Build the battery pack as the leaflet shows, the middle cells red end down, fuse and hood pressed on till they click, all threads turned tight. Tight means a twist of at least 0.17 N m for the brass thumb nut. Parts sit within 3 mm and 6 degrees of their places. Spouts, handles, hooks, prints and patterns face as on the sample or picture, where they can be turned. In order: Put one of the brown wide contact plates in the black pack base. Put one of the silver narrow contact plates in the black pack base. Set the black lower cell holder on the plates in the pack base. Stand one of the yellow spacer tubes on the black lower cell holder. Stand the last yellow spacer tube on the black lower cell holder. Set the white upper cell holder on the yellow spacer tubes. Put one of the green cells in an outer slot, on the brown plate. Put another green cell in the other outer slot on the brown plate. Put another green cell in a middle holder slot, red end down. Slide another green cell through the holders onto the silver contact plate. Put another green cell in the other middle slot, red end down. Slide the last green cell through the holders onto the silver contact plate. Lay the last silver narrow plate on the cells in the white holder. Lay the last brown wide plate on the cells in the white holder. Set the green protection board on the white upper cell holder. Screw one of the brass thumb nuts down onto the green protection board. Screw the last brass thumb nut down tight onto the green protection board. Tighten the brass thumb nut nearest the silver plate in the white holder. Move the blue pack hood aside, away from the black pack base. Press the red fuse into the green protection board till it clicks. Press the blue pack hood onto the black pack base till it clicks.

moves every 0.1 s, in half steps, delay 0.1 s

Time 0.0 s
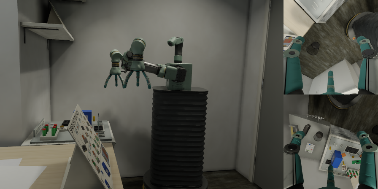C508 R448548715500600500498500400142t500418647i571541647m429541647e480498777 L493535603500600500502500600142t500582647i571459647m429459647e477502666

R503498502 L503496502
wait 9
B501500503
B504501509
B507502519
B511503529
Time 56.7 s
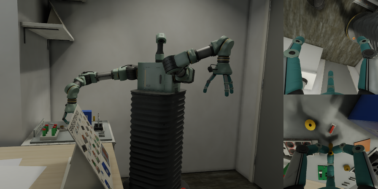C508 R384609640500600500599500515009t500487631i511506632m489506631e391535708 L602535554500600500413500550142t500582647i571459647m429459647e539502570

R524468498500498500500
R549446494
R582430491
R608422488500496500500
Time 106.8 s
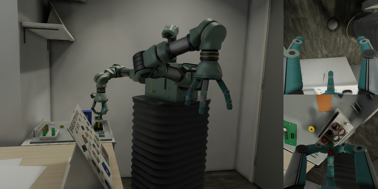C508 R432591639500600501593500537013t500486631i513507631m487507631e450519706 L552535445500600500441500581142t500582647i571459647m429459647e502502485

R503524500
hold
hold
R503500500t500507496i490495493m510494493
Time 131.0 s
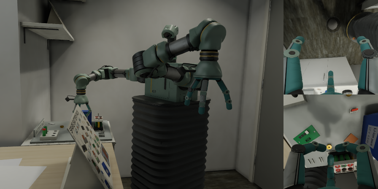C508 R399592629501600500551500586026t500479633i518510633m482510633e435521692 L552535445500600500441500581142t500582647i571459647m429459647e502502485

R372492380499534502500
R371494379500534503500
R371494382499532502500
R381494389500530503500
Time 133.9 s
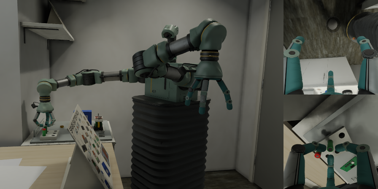C508 R358601593500600500578500563024t500480633i518510633m482510633e413529636 L552535445500600500441500581142t500582647i571459647m429459647e502502485

R503512500m505498500
R504504501t500504500i495497500m505497500
Rt500499499i499499499m501499499
Rt500503497i494496495m506496495
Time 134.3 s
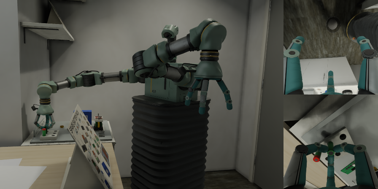C508 R358603593500600500578500563015t500485633i514508634m487508633e414530635 L552535445500600500441500581142t500582647i571459647m429459647e502502485

Rt500508494i488494491m511494491
Rt500511493i486492489m514492489
Rm513493491
hold
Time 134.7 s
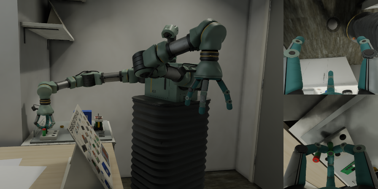C508 R358603593500600500578500563013t500485631i513507632m488507631e414530635 L552535445500600500441500581142t500582647i571459647m429459647e502502485

hold
R502482501
R502466501
R503452502
R509448504
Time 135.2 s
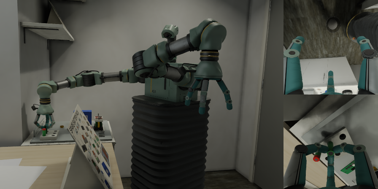C508 R358601593500600500578500563013t500485631i513507632m488507631e413529635 L552535445500600500441500581142t500582647i571459647m429459647e502502485

R524444515
R543442529500502500500
R573448552500504500500
R601456572500506500500
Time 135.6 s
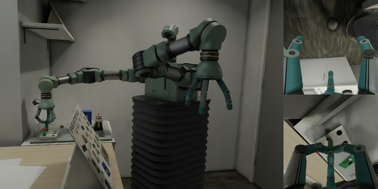C508 R360593594500600500578500563013t500485631i513507632m488507631e413524641 L552535445500600500441500581142t500582647i571459647m429459647e502502485

R622462588
R633466596498506499500
R636466599498506499500
R638468600500508497500
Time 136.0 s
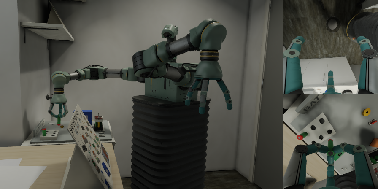C508 R377587607499600500580501560013t500485631i513507632m488507631e419520664 L552535445500600500441500581142t500582647i571459647m429459647e502502485

R636466599
R637466597501506498500
R636466599501506498500
R637468597501506498500
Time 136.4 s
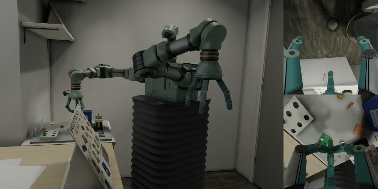C508 R401582624499600500582501557013t500485631i513507632m488507631e434519690 L552535445500600500441500581142t500582647i571459647m429459647e502502485

R633468596501506498500
R625470590501506498500
R607480577
R588496563500504497500e581510558
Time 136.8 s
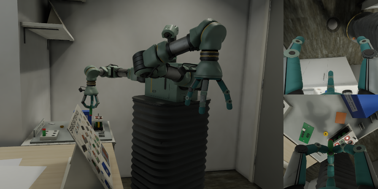C508 R419578637499600500584501555013t500485631i513507632m488507631e446520703 L552535445500600500441500581142t500582647i571459647m429459647e502502485

R561518543e556512539 Le499502502
R537532525
R517532510500502500500
R508524503
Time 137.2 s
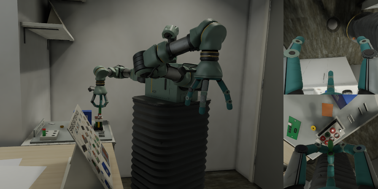C508 R431580646500600500585500553013t500485631i513507632m488507631e458521711 L552535445500600500441500581142t500582647i571459647m429459647e502502485

R504514501
R503506500
R503502500
hold
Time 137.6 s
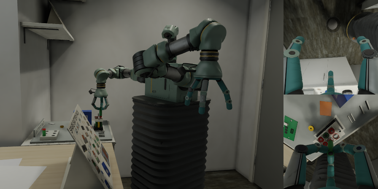C508 R431583646500600500585500553013t500485631i513507632m488507631e458521711 L552535445500600500441500581142t500582647i571459647m429459647e502502485

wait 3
Ri487491490m512492491
hold
hold
R501498498
hold
hold
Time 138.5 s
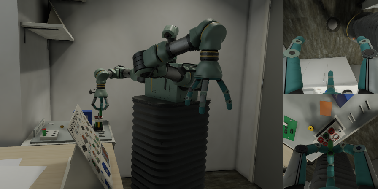C508 R431583646500600500585500553013t500485632i513507632m488507631e458521711 L552535445500600500441500581142t500582647i571459647m429459647e502502485

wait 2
R503500500
R503502500501500498500
R503504500
R503506500
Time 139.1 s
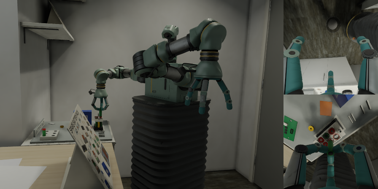C508 R431584646500600500585500553013t500485632i513507632m488507631e457521711 L552535445500600500441500581142t500582647i571459647m429459647e502502485

R503506500
R503506500
R504504501
hold
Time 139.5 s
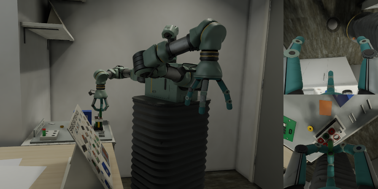C508 R431585646501600500585499553013t500485632i513507632m488507631e457521710 L552535445500600500441500581142t500582647i571459647m429459647e502502485

hold
hold
R503510500
R503524500
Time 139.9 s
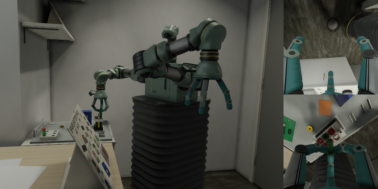C508 R431586646501600500585499553013t500485632i513507632m488507631e457521711 L552535445500600500441500581142t500582647i571459647m429459647e502502485

R503540500
R502546501
R503544500
R503536500
